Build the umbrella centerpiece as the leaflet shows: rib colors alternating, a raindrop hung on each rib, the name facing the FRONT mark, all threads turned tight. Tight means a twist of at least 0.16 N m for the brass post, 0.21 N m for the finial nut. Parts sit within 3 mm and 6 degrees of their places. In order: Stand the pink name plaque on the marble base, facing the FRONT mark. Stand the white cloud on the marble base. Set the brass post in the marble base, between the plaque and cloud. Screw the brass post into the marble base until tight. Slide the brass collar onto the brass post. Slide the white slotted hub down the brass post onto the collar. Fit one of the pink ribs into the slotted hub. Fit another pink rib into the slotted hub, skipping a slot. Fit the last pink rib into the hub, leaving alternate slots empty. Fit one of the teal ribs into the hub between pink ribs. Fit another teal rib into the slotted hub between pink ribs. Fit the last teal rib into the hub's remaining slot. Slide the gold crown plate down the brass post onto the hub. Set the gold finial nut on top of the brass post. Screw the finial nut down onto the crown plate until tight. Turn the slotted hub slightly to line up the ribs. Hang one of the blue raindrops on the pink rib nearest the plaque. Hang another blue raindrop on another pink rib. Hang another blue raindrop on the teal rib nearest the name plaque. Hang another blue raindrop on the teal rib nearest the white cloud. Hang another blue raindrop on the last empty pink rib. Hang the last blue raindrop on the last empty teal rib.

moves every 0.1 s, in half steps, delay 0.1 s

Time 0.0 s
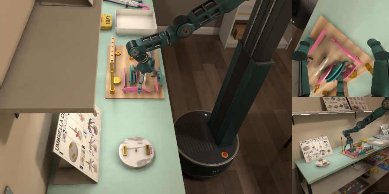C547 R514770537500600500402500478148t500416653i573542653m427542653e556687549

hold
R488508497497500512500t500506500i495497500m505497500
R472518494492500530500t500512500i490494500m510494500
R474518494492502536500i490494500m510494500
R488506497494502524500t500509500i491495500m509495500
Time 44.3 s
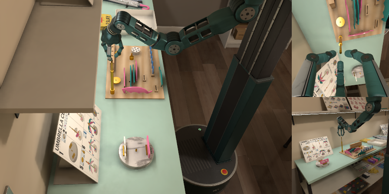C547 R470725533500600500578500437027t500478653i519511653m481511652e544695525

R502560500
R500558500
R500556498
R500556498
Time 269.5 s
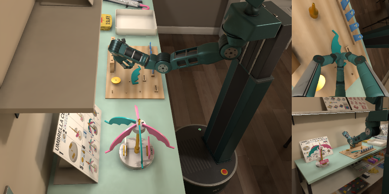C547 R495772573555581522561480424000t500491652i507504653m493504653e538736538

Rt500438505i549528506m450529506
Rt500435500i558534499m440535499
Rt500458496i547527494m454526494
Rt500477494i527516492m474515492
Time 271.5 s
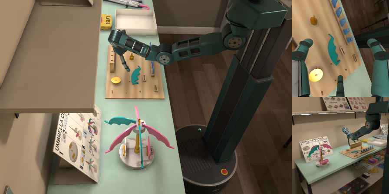C547 R495757573555581522561480424148t500415652i573542653m427542653e538722538

R504508501498506510500t500503501i498499500m502499500
R508524501496512522500t500509501i493496500m507496500
R514554502491522539500t500512500i490494499m510494499
R520576502488530555500t500510499i491495499m509495499
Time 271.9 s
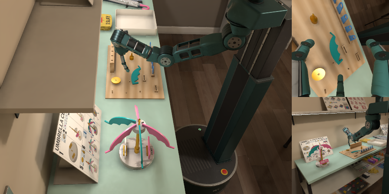C547 R496761573547586518559484421141t500421653i568539653m432539653e540725538

R524588502485536564500t500507499i491495499m509495499
R524584502485534562500t500506500i490494500m510494500
R518564501489528549500t500505500i489494500m511494500
R512540500494518532500t500506500i489493500m511494500
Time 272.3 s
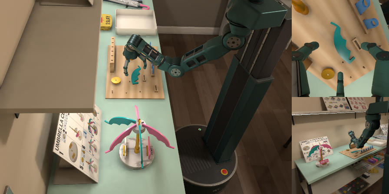C547 R499778573509600502542498409116t500431653i556532652m444533652e557745541

R504518501497508516500t500507500i489494500m510494500
Rt500508500i489494500m511494500
Rt500508500i489494499m511494500
R500500500t500509500i489494494m510494495
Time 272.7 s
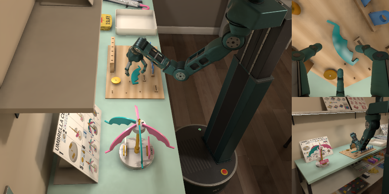C547 R500782573499600500537500407090t500440653i543525652m456525652e565751540

Rt500509500i491495491m510494491
Rt500509500i495497493m505497495
Rt500511497i498499496m503498495
Rt500512493
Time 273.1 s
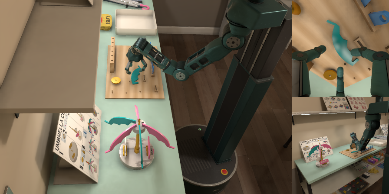C547 R500782573499600500537500407067t500451652i533519644m467519646e565751540

Rt500507497i497498499m503498499
Rt500510500i488493495m512493494
Rt500502497i500500499m500500499
Rt500505497i496498499m503498499
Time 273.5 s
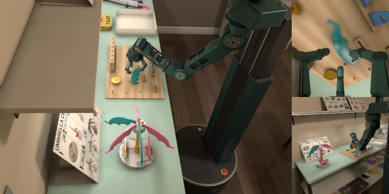C547 R500782573499600500538500407049t500463649i527515641m473515642e565751540

R500502500t500510494i492495497m508496498
R500518500t500499497i504502501m496503501
R498534498i506504502
R500542498
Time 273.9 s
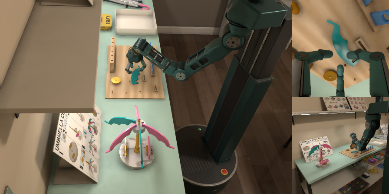C547 R500784573499600500537500407043t500468643i525515641m475515642e565751540

R500540500
R500532500
R500520500
R500510500
